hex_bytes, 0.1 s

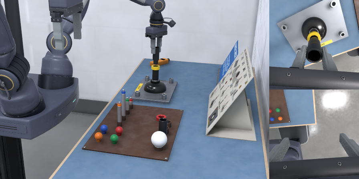R -175 253 988, 0 100 0, -24 0 -97, 110. L 107 504 1769, 0 100 0, -68 0 -73, 31. Base. Camera 1482, 0 37 93, 100 -1 0

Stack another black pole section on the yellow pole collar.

80080480180080080000080180283E800800800D20800800800
